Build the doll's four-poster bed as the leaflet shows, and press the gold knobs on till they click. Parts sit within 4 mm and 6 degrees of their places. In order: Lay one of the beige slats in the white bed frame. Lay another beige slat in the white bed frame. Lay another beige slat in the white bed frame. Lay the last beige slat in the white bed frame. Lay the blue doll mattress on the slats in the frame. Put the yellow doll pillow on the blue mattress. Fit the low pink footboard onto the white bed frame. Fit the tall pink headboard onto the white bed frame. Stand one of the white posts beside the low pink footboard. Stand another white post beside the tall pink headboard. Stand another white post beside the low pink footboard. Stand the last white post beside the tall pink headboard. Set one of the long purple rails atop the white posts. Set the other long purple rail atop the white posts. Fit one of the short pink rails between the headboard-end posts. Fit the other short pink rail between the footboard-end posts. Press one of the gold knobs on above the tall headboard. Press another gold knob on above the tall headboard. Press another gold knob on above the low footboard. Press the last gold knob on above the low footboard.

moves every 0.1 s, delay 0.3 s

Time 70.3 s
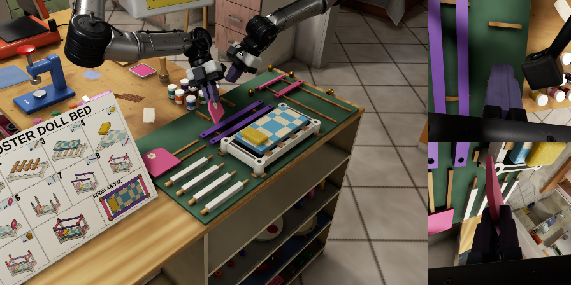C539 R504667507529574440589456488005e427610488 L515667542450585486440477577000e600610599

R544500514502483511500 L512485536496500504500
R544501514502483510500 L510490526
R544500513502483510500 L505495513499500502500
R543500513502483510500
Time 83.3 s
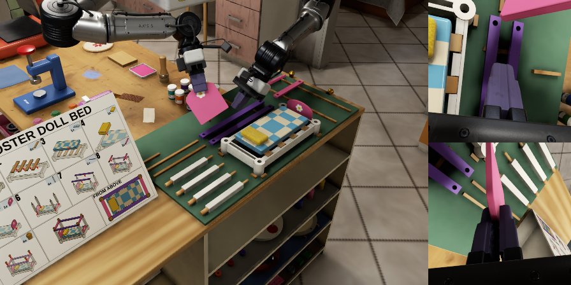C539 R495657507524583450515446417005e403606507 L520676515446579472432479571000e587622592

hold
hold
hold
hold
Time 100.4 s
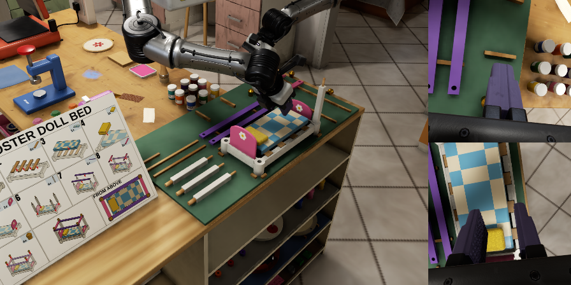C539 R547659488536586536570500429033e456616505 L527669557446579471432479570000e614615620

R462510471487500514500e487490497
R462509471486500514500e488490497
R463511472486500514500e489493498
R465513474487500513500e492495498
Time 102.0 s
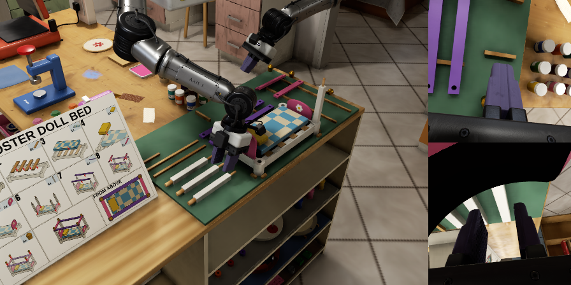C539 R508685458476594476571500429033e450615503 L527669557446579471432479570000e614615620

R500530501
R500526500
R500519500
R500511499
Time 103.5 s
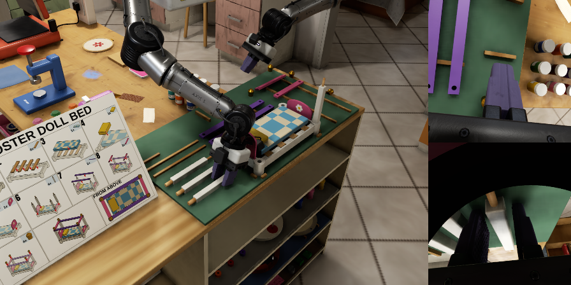C539 R508699458476594476571500429025e454623506 L527669557446579471432479570000e614615620

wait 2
R500490500498502498500e496490496
R501480499496504496500e488485495
R501474498494507492500e480484494
R501475498493510489500
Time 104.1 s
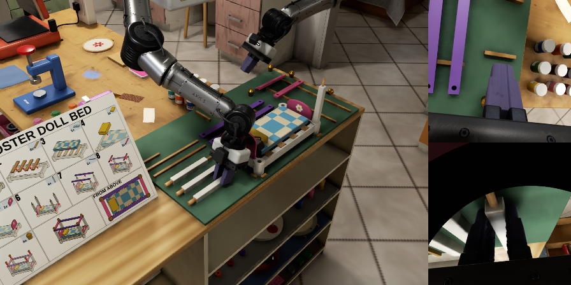C539 R508699458476594476571500429016e454623506 L527669557446579471432479570000e614615620

R501475499492511487500
R502475499492511487500
R502474499492511486500
R502475498493511486500
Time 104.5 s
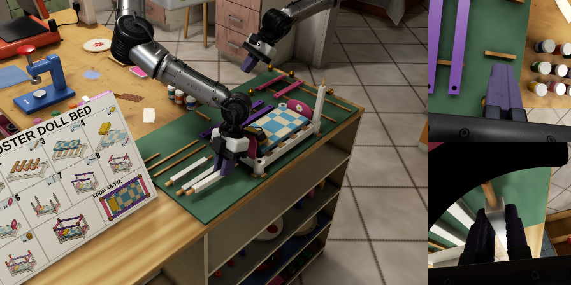C539 R508690458483594470563487423016e447617504 L527669557446579471432479570000e614615620

R501475498493511486500
R501474499494511486500
R502474499494511485500
R502474499495510484500
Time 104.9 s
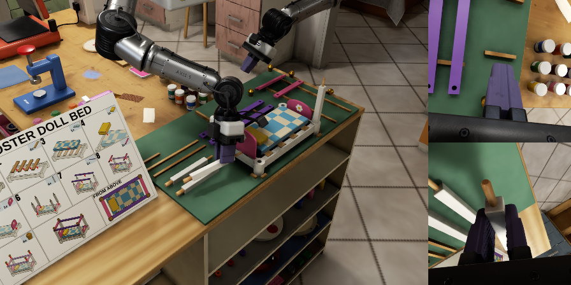C539 R509679457496592461545467417016e438613502 L527669557446579471432479570000e614614620

R502475499495510484500e482494501
R501475499496510484500e484494501
R502474499497510484500e486494501
R502474499497509484500
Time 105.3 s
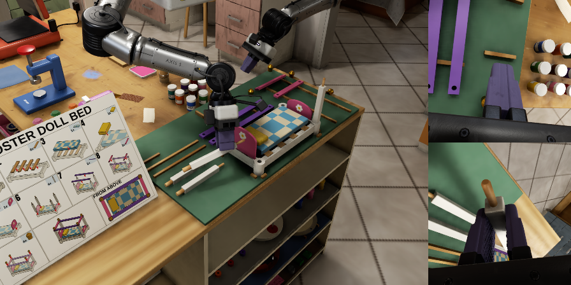C539 R510668457509588453523452415016e429610502 L527669557446579471432479570000e614614620

R502474499497509484500
R502474499498509483500
R502475499498508483500
R503476500498508483500
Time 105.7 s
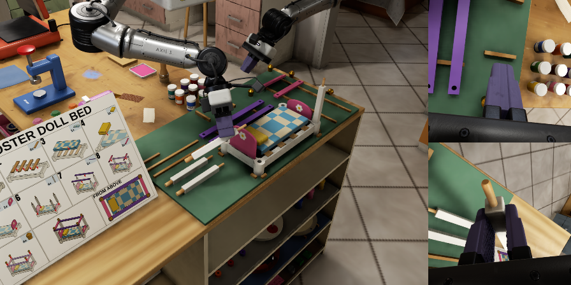C539 R511657456522581446498445416016e423608503 L527669557446579471432479570000e614615620

R505478501499508483500
R508481503500507482500
R512485505500507482500
R514489507500507482500
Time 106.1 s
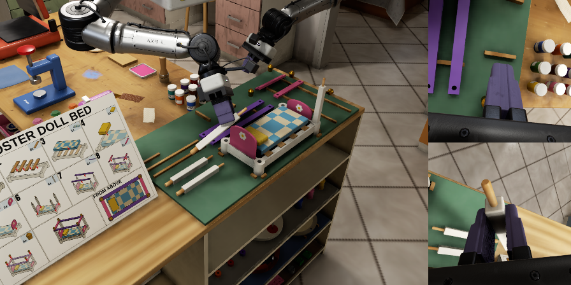C539 R512647456534573440475446420016e417608504 L527669557446579471432479570000e614615620

R518493510501506482500
R520496511501505482500
R522497512502505481500e508511500
R523498513502505481500
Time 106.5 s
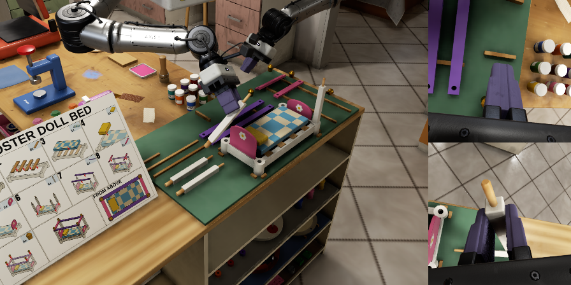C539 R516640458545563436453456423016e415610505 L527669557446579471432479570000e614615620

R522500512502504482500
R520502511503503482500
R517505510503503481500
R513510508503503482500
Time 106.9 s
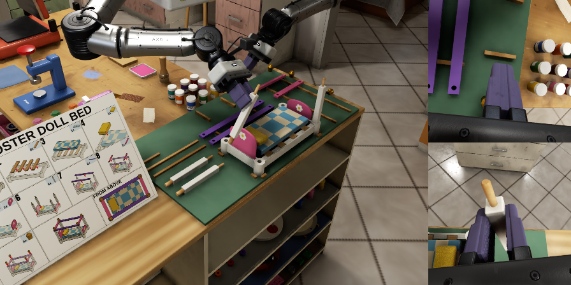C539 R525638463555551434438473427016e418615505 L527669557446579471432479570000e614615620

R510524506502502487500
R507536504501501492500
R504537502501500496500
R501531501
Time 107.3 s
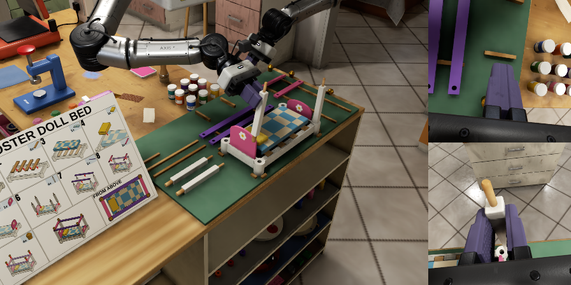C539 R532641467564538433430494429016e421625507 L527669557446579471432479570000e614615620

R499517500
R499506500e500500500
hold
hold
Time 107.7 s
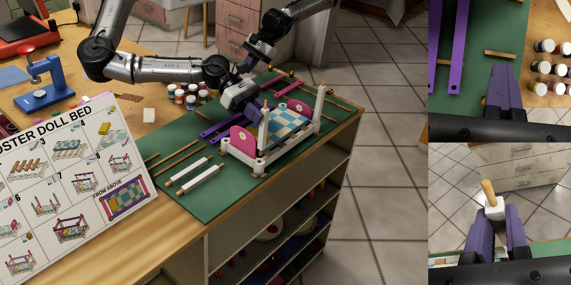C539 R534655468566534433429500430016e423635511 L527669557446579472432479570000e614615620

R500505500
R501509500
R501510500
R500507500
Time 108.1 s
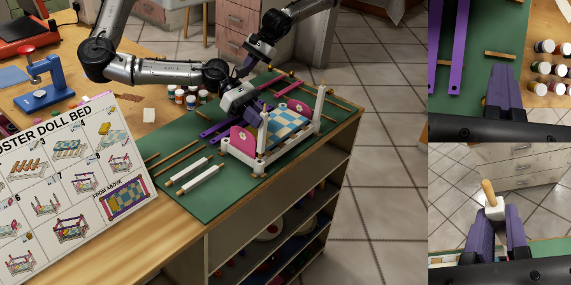C539 R534656468566534433429500430016e423635511 L527669557446579471432479570000e614615620

hold
R500502500
hold
hold
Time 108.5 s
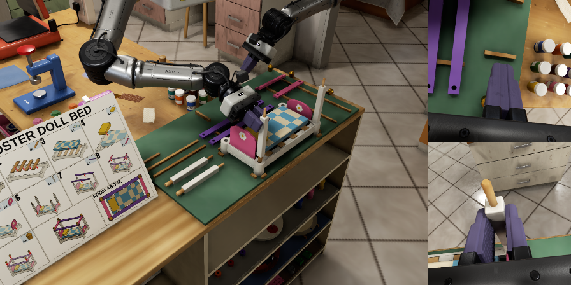C539 R534659468566534433429500430016e423637512 L527669557446579471432479570000e614615620

R500504500
R500509500
R500510500
R500508500
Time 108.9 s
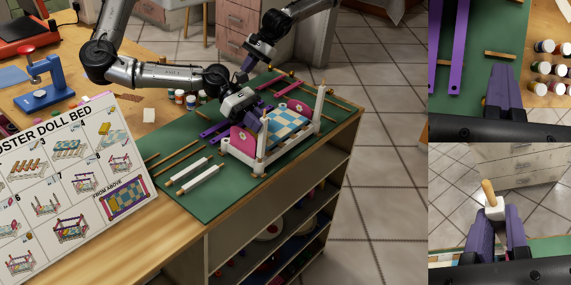C539 R534660468566534433429500430016e423637512 L527669557446579471432479570000e614615620

R500506500
R500504500500500500517
hold
hold
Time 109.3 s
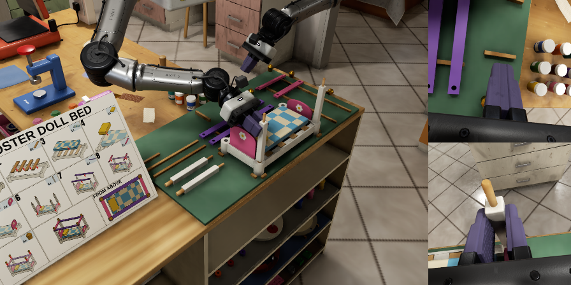C539 R534664468566534433429500430016e423639513 L527669557446579471432479570000e614615620

hold
hold
hold
hold
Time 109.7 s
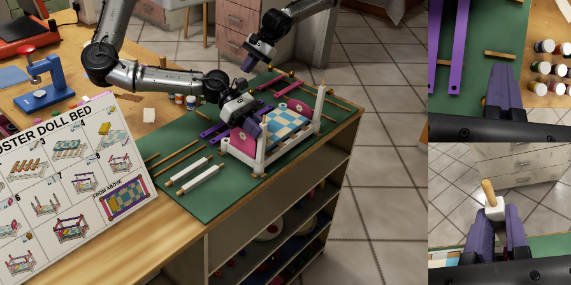C539 R534665468566534433429500430019e423640513 L527669557446579471432479570000e614615620

hold
R494487506
R489476511499500502500
R487477510498499508500e489478492
R491488506497498514500e496476490
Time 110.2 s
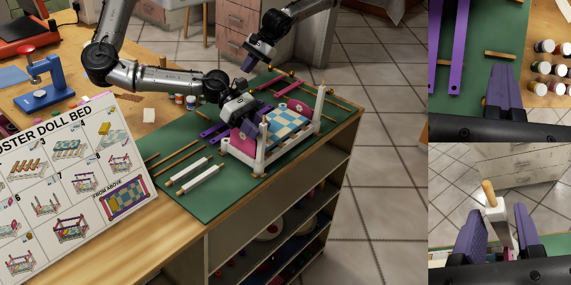C539 R534665468566534433429500430033e423640513 L527669557446579471432479570000e614615620

R493495502497497518500
R492501501497497519500
R490504499497496519500
R490507498497495520500
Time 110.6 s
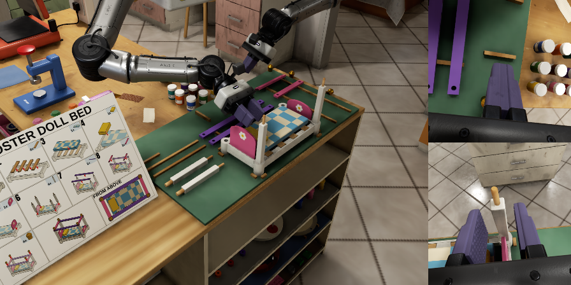C539 R530657472563539433430491429033e419632510 L527669557446579471432479570000e614615620

R491509497498495520500
R491510497498495519500
R490510497499494518500
R489509497499494519500
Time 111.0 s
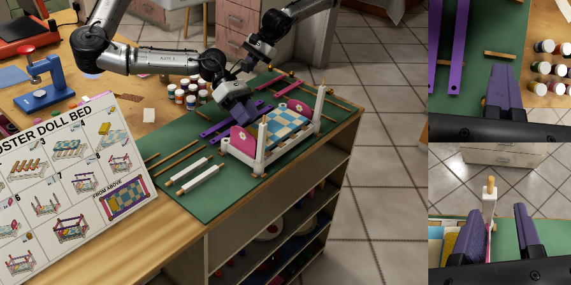C539 R526658472554553434440469426033e420625508 L527669557446579471432479570000e614615620

R489509497500494519500
R490509498500493518500
R490509497501492518500e505487496
R490510497501492518500
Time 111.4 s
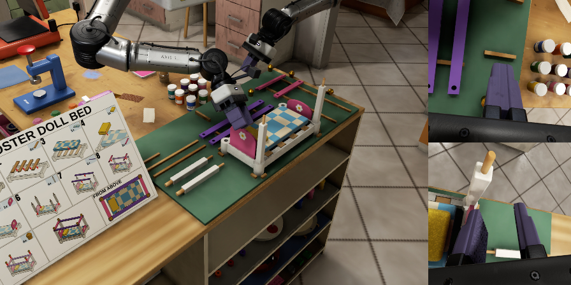C539 R522662470543565437457453423033e421621506 L527669557446579471432479570000e614615620

R490509497501491518500
R489510498502491518500
R489509498503491517500
R489509497503491517500
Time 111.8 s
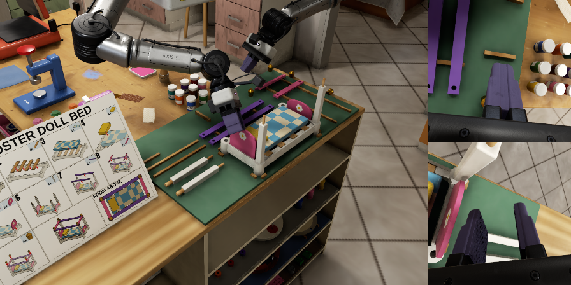C539 R517666469532575442480445419033e423616504 L527669557446579471432479570000e614615620

R490508497504490517500
R490509498504490517500
R490509498505490516500
R489509498505490516500
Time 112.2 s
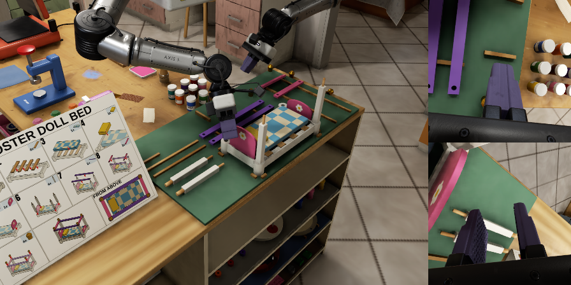C539 R513670468519583448505446416033e425613503 L527669557446579471432479570000e614615620

R489508497505489516500
R489508498506489515500
R490508498507489515500
R489509498507489515500
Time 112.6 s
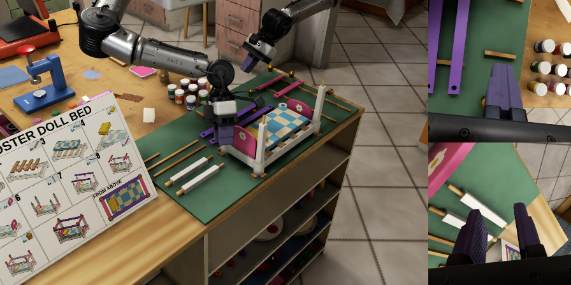C539 R508674467505589455530456415033e428611503 L527669557446579471432479570000e614615620

R489508498508489514500
R490508498509489513500e510496499
R490508498509489513500
R491509498508489512500
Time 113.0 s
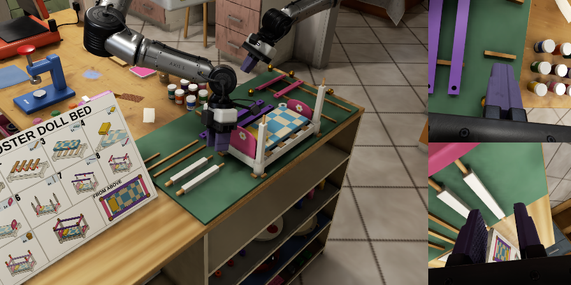C539 R504677466492593464552473419033e432611502 L527669557446579471432479570000e614615620

R493513499506492509500
R496516500504495505500
R498511500502498503500
R500504500
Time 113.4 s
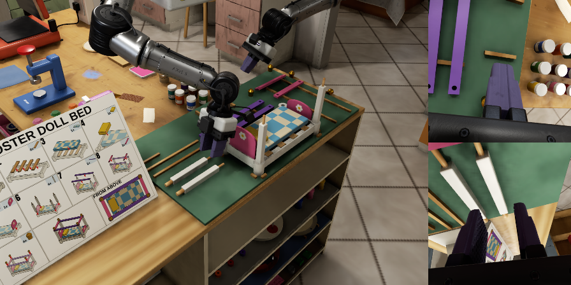C539 R500681465479594473568494427033e436610502 L527669557446579471432479570000e614614620

hold
hold
R500513500500501499500
R500526500
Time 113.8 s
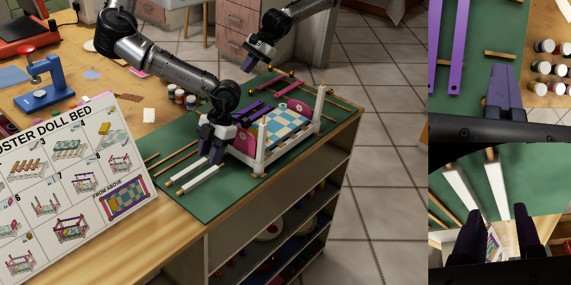C539 R499685465475594476571501430033e439612502 L527669557446579471432479570000e614614620

R499530500
R499525500
R500518500
R500512500
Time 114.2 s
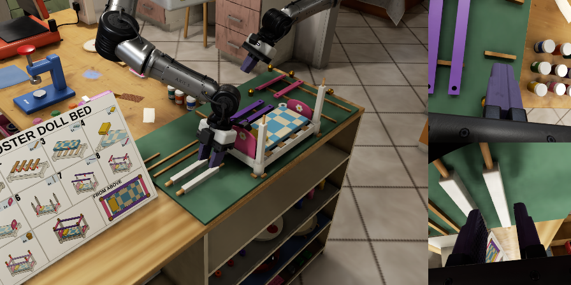C539 R499691465476594476570500429033e440615503 L527669557446579471432479570000e614615620

hold
R500502500
hold
R500500500500500500467
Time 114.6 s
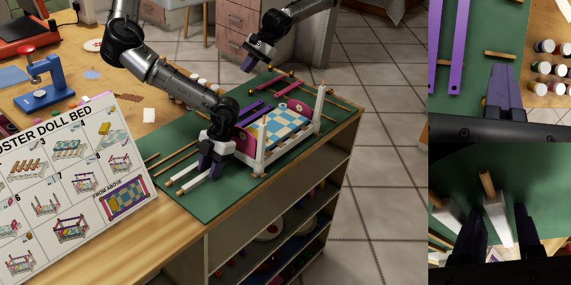C539 R499699465476594476570500429033e442619504 L527669557446579471432479570000e614614620

hold
hold
hold
hold
hold
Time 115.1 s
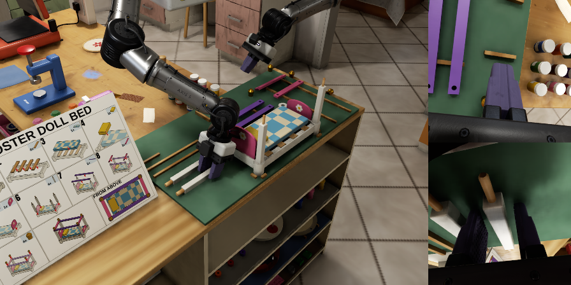C539 R499699465476594476570500429033e442620504 L527669557446579471432479570000e614614620

hold
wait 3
R500486500502500498500
R501470501504500496500e487482496
R501455500507500493500e481474495
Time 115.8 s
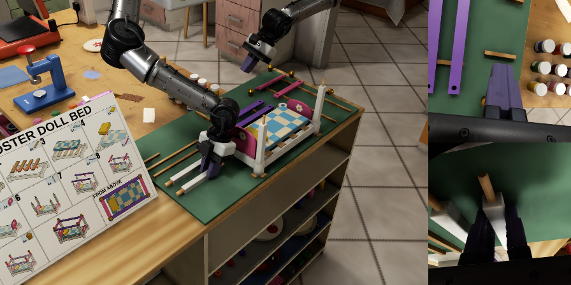C539 R499699465476594476570500429016e442620504 L527669557446579471432479570000e614614620

R502449501510500491500
R502445502511500489500
R503445503511500489500
R503444503512500488500
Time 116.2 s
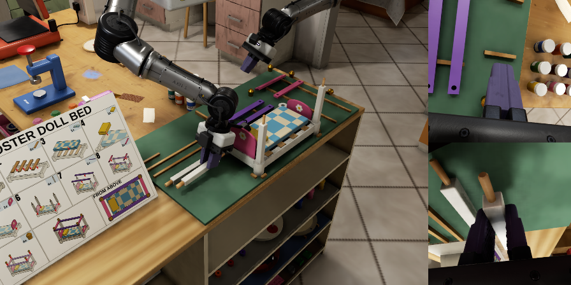C539 R499688466481596481570500429016e437614503 L527669557446579471432479570000e614615620

R505445504512500488500
R510448511513500488500e491484500
R516454518513500487500e494485500
R523463527514500486500
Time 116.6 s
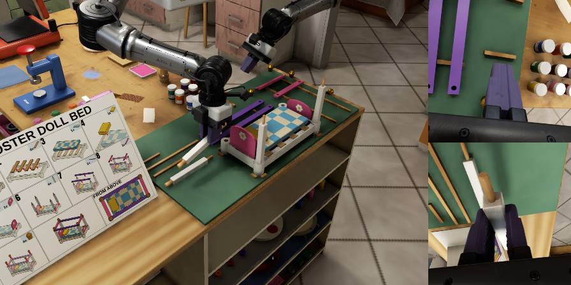C539 R500665467497600497570500429016e428605502 L527669557446579471432479570000e614615620

R528472534514500486500
R533483541513500487500
R536492544513500488500
R537497545512500488500e511511499
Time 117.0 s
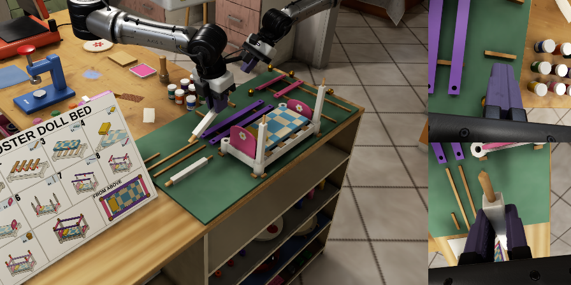C539 R506646474516598515570499429016e425600502 L527669557446579471432479570000e614615620

R538498546512500488500e513509499
R538498546511500489500
R537499545511500489500
R537499545511500488500
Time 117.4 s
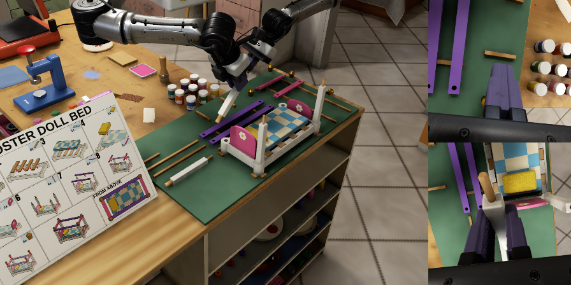C539 R520641491533589532570500429016e428603502 L527669557446579471432479570000e614615620

R537499545512500488500
R537499545512500488500e520517502
R537500544511500488500
R534506542512500488500
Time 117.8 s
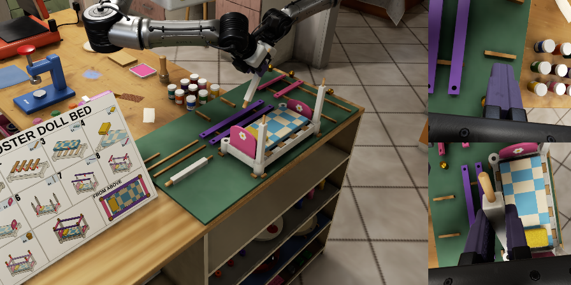C539 R536640510546576546570500429016e434609502 L527669557446579471432479570000e614614620

R531515539513500487500
R524528530513501486500
R517538521513501487500
R508538510510500490500e502541517
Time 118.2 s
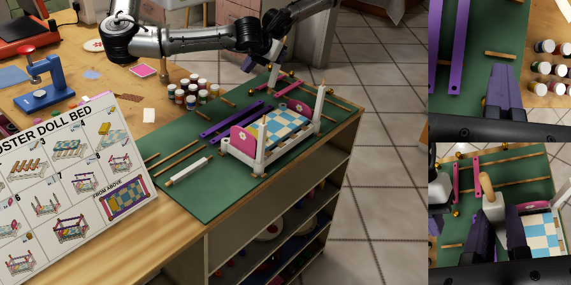C539 R551640529557558558571500429016e443618504 L527669557446579471432479570000e614615620

R503531504505500494500
R501517500
hold
R500501499500500500500
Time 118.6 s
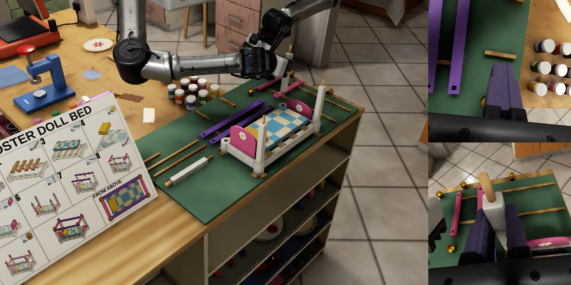C539 R559653539566536566571501429016e447637510 L527669557446579472432479570000e614615620

hold
hold
R500503501
R500507501
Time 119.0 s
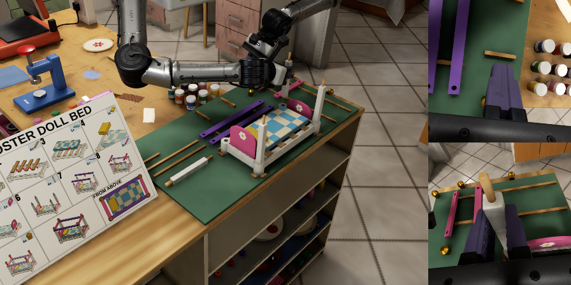C539 R559658539567534566570500429016e446640512 L527669557446579471432479570000e614615620

R500509500
R500508500
R500505500
hold
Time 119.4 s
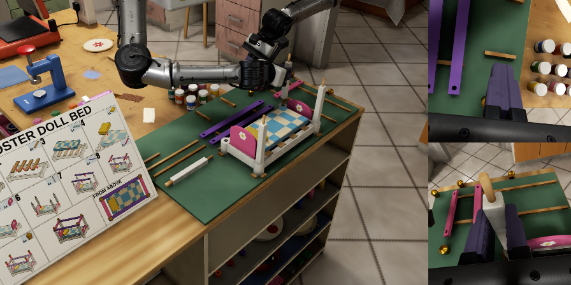C539 R559659539567534566570500429016e446641512 L527669557446579471432479570000e614615620

hold
hold
R500505500
R500509500
